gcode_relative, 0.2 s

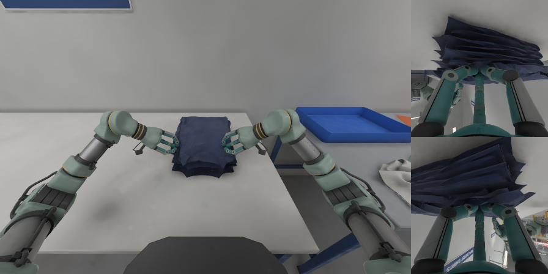R 576 -92 113, 33 64 -69, -68 67 29, 8, tips 0 -12 147, 10 6 146, -10 6 147. L 586 140 102, 32 -65 -69, 69 66 -30, 8, tips 0 12 146, 10 -6 147, -10 -6 147. Base. Head 0 36. Camera 113 0 496, 81 0 -59, 0 -100 0

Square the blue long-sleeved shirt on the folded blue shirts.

T1 G91 G1 X-1.7 Y-0.2 Z-0.5 A0.0 B0.0 C0.0 S11.5
T2 G91 G1 X-1.9 Y-0.7 Z0.6 A0.0 B0.0 C0.0 S10.5
T2 M100 (index) 1.3 0.1 0.5
